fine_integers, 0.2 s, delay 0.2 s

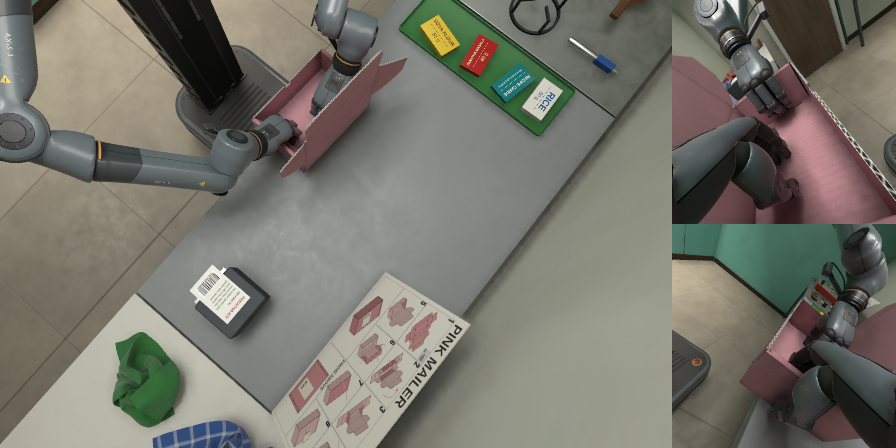R 440 -130 26, 1 1 -100, 5 100 1, 25, tips 17 29 123, 26 70 124, 6 71 124, -15 70 121. L 476 19 19, 1 0 -100, -14 99 0, 30, tips 18 -25 123, 26 -70 124, 6 -71 124, -15 -72 121. Base. Camera 767 -300 1011, -8 11 -99, 77 64 1
43970,-12957,2636,709,31334,162,2533,1683,2879,12260,2564,7017,12442,560,7107,12388,-1462,6971,12085,47645,1917,1877,-2142,31207,-16,2967,1757,-2458,12296,2565,-7016,12416,560,-7134,12439,-1483,-7205,12088,0,0,0

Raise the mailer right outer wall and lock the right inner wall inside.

43961,-13418,2224,708,31401,59,864,1974,5033,11601,2459,5710,12086,560,6492,12286,-1464,6707,12019,47598,2144,970,-2142,31247,-45,3215,1721,-2332,12290,2567,-7144,12449,560,-7089,12448,-1472,-7188,12084,-3,-1,2
